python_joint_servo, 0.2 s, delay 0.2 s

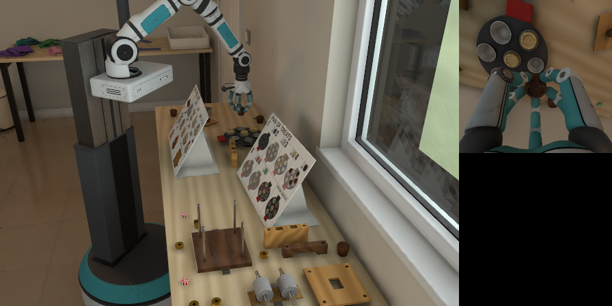R joints -50 47 97 1 35 -42, 414 425 988, -1 0 -100, -2 100 0, 35, tips 0 -25 146, 25 -8 146, 15 21 146, -15 21 146, -23 -8 146. Torso joints 872. Base. Camera 1236 -1415 1773, -39 80 -46, 90 43 0
arm.servo_j([-0.870, 0.828, 1.702, 0.014, 0.611, -0.731])
arm.gripper.move(0.035)
arm.move_thumb(0.000, -0.025, 0.146)
arm.move_index(0.025, -0.008, 0.146)
arm.move_middle(0.015, 0.021, 0.146)
arm.move_ring(-0.015, 0.021, 0.146)
arm.move_little(-0.023, -0.008, 0.146)
torso.move(0.872)
base.move(0.000, 0.000, 0.000)

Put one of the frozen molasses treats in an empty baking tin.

arm.servo_j([-0.724, 0.950, 1.535, 0.006, 0.652, -0.869])
arm.gripper.move(0.020)
arm.move_thumb(0.000, -0.021, 0.144)
arm.move_index(0.018, -0.005, 0.143)
arm.move_middle(0.011, 0.015, 0.143)
arm.move_ring(-0.011, 0.015, 0.143)
arm.move_little(-0.016, -0.006, 0.143)
